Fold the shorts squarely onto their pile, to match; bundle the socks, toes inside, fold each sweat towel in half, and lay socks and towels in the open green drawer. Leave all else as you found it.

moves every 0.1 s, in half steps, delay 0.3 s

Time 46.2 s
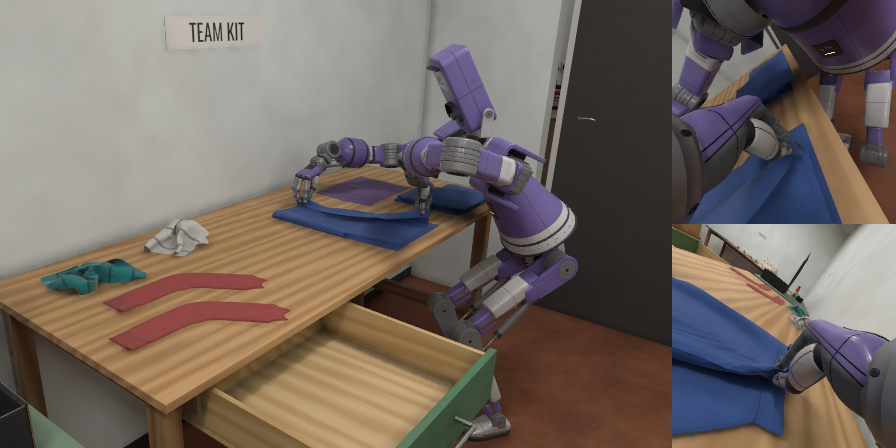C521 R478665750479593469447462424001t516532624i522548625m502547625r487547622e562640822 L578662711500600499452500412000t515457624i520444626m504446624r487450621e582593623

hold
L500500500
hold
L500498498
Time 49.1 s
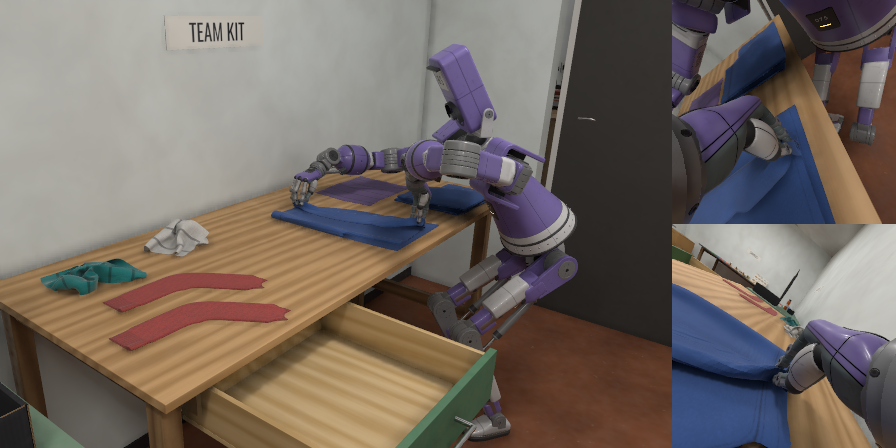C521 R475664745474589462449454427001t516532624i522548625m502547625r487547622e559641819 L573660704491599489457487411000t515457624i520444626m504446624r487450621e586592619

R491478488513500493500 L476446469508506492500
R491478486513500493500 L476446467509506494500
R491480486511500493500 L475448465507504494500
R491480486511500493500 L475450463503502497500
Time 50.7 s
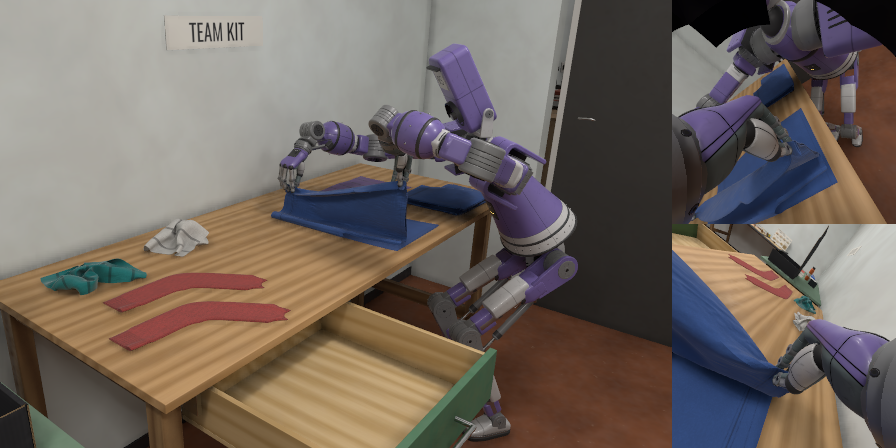C521 R467649734493599489443487419001t516531624i522548625m502547625r487547622e541625796 L551622671500600501447500415000t515457624i520444626m504446624r487450621e594590614

L496498493498500500500
hold
R500500500
hold
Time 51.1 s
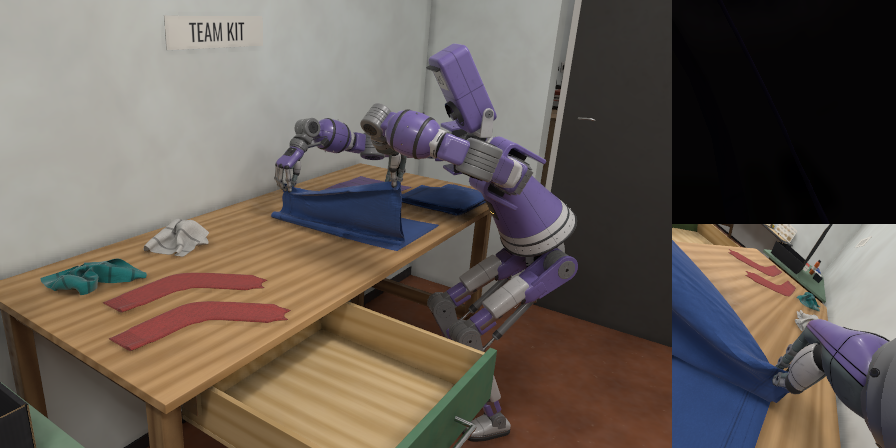C521 R465647731495600493443491418001t516532624i522548625m502547625r487547622e540623792 L547621665500600501445500416000t515457624i520443626m504446624r487450621e594590615

hold
hold
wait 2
L500500500
hold
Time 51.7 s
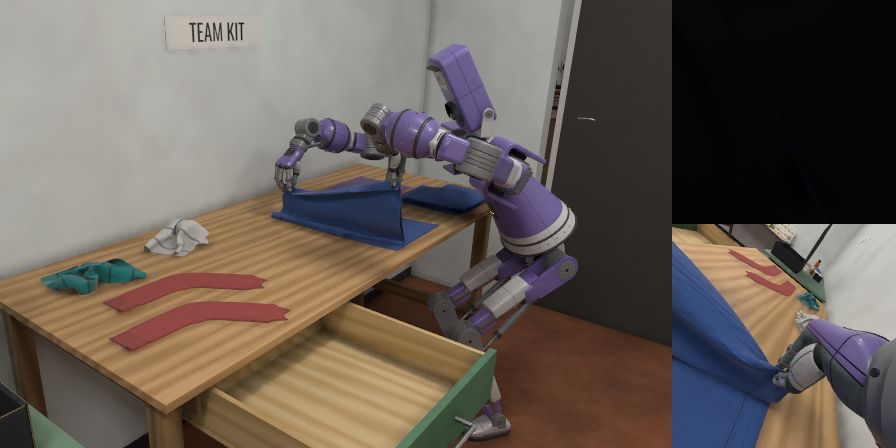C521 R465647731495600493443491418001t516532624i522548625m502547625r487547622e540623792 L547621665500600500445500416000t515457624i520444626m504446624r487450621e594590615

R500498500 L500498502497500503500
R498494499 L500492502491498506500e499496502
R497490497 L499484502486494511500
R496486493 L499476504479492517500
R496480493 L499470504474490520500
R496478493 L499470506470490521500
R496482493 L497474505474490520500
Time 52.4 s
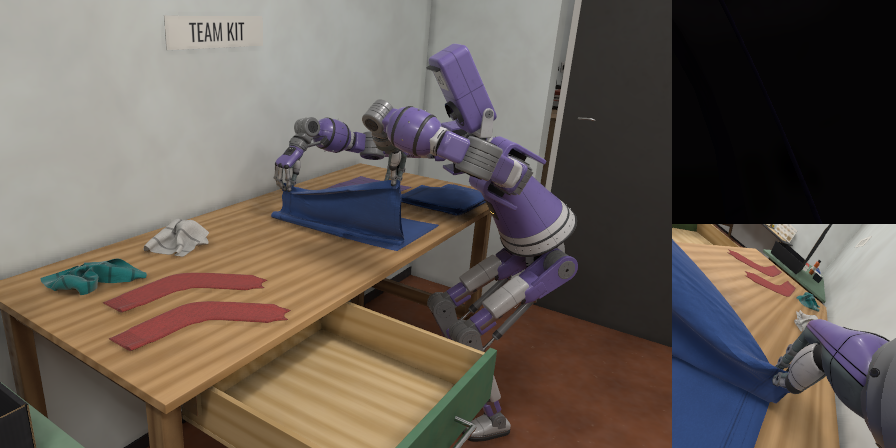C521 R465646730495600493443491418001t516532624i522548625m502547625r487547622e539622791 L547619665494600493448491415000t515457624i520444626m504446624r487450622e594587615

R496488493 L497480505481492515500
R497492495 L500486502488496509500
L500494500493498506500
hold
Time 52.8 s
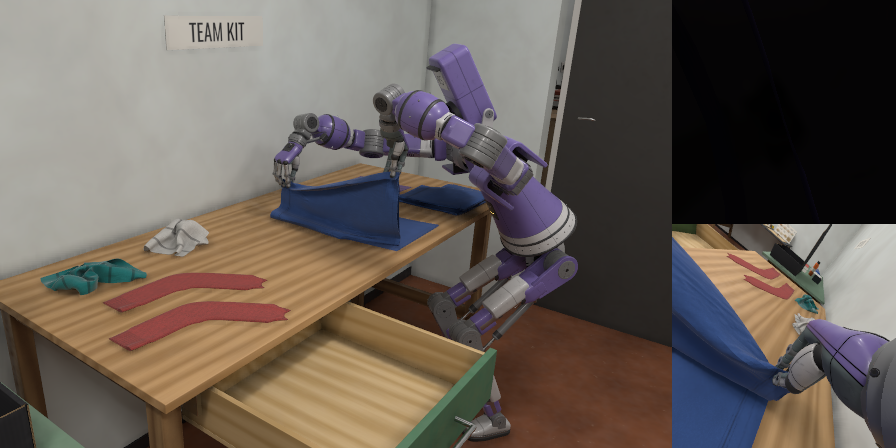C521 R464642729495600493443491418001t516532624i522548625m502547625r487547622e538619788 L546612666480594472458466416000t515457624i520444626m504446624r487450622e596580618

hold
hold
hold
hold
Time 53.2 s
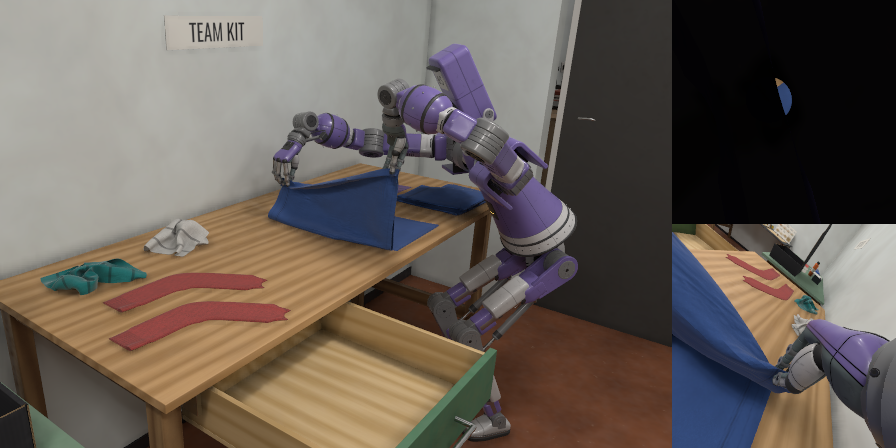C521 R464642728495600493443491418001t516532624i522548625m502547625r487547622e538619787 L546612666478592469459462417000t515457624i520444626m504446624r487450622e597579618

hold
hold
hold
hold
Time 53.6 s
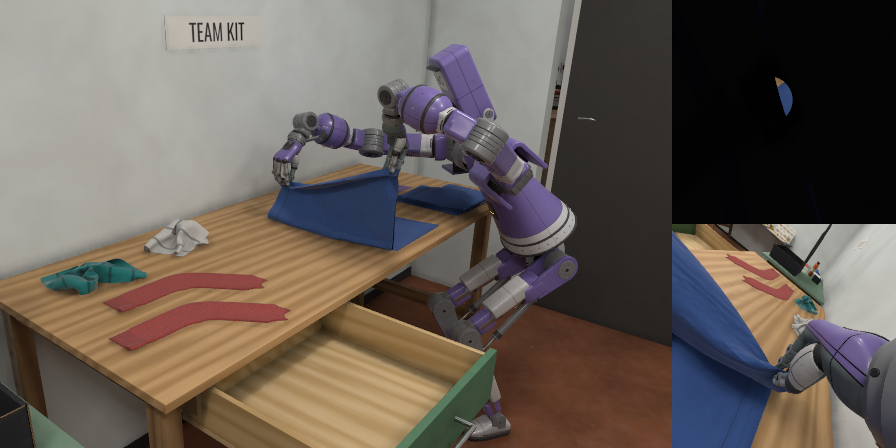C521 R464642728495600493443491418001t516532624i522548625m502547625r487547622e538619788 L546612666478592469459462417000t515457624i520444626m504446624r487450622e597579618

hold
hold
R501502504 L508504508502500500500
R504506509499500502500 L515512519503500497500
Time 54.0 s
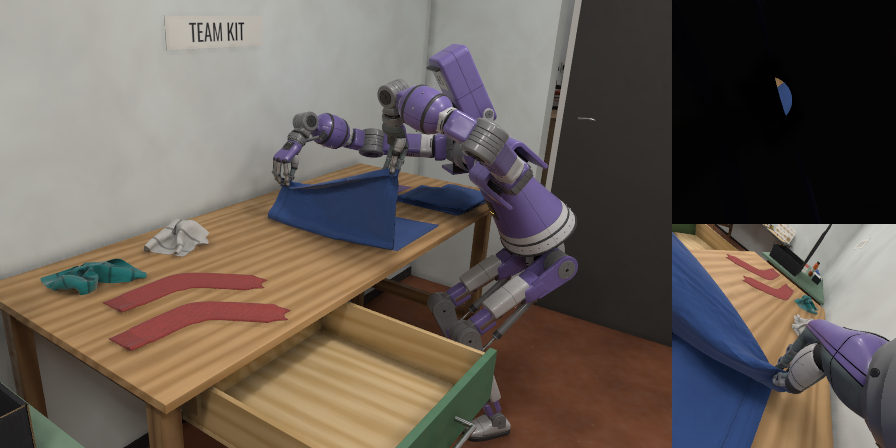C521 R464642728495600493443491418001t516532624i522548625m502547625r487547622e538619788 L546612666478593469459462417000t515457624i520444626m504446624r487450622e597579618

R507510513497500503500 L523520530505500497500
R510514516495500505500 L527526537505500495500
R510516518493500506500 L529528538507500494500
R510518518493500504500e515516538 L529532538507500494500
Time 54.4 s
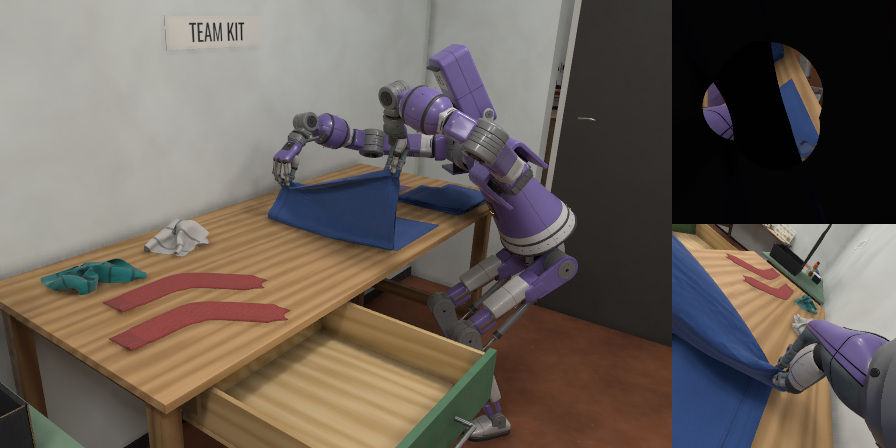C521 R465643729494600492443490418001t516532624i522548625m502547625r487547622e539621790 L548613668479593470459464416000t515457624i520444626m504446624r487450622e597579618

R510518516495500503500 L527534537507500496500
R512518516495500503500 L527536537509500496500
R510518518495500503500 L527536535509500494500
R510516518493500504500 L527536535509500494500
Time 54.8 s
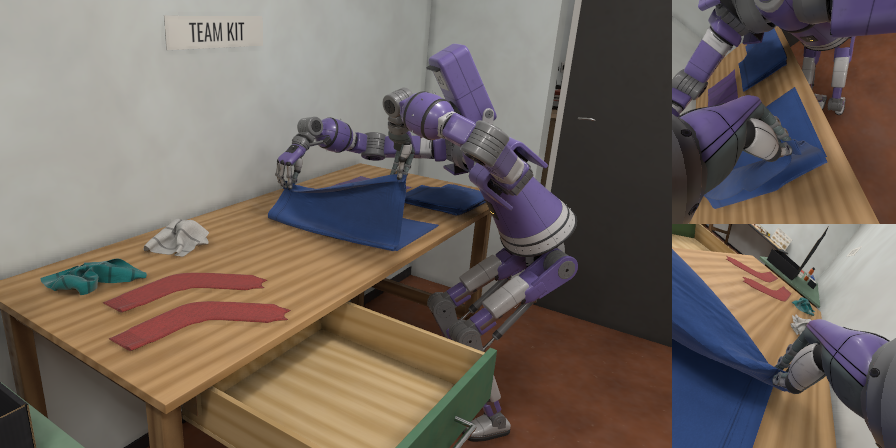C521 R467646733490599487444484419001t516532624i522548625m502547625r487547622e542625798 L555621677483595475457470415000t515457624i520444626m504446624r487450622e597581617

R510518516493500504500 L525538535507500494500e491518496
R512518516495500503500 L524538533507500496500e489522496
R512518516495500503500 L525540535507500496500e489518498
R512516516495500503500 L524540533507498496500
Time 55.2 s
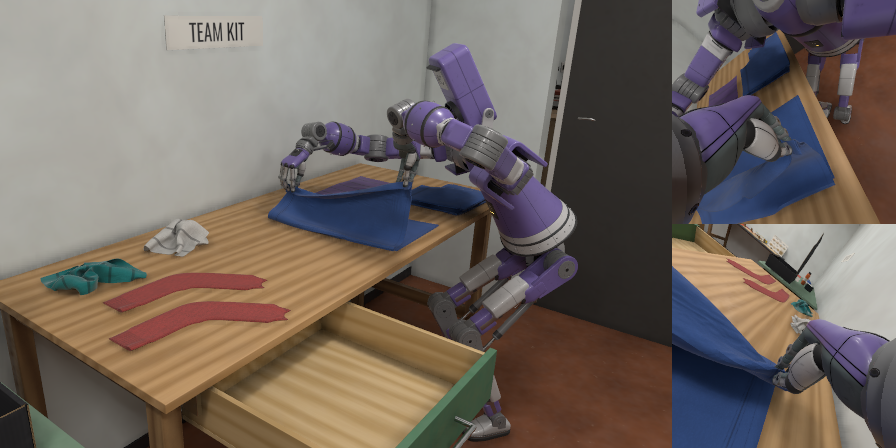C521 R469650736488598483444479420001t516532624i522548625m502547625r487547622e545629804 L560629685487597480456477413000t515457624i520444626m504446624r487450622e595584616

R510518516495500503500 L524542533507498496500
R510518516497500503500 L524542531507498496500
R510518516495500503500 L524542533507500496500
R510518518495500503500 L524542531507500496500
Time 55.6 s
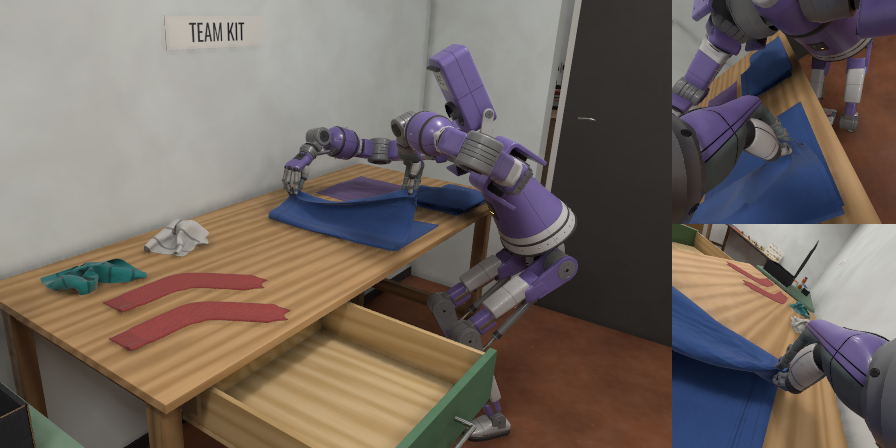C521 R471653739485597479444475421001t516532624i522548625m502547625r487547622e549632810 L565636691489598484456481412000t515457624i520444626m504446624r487450621e593587616

R510518516495500503500 L522542532505498497500
R512520516495500503500 L522544532507498494500
R512520516495500503500 L522544532507498494500
R510520518495500505500 L522544532507498496500
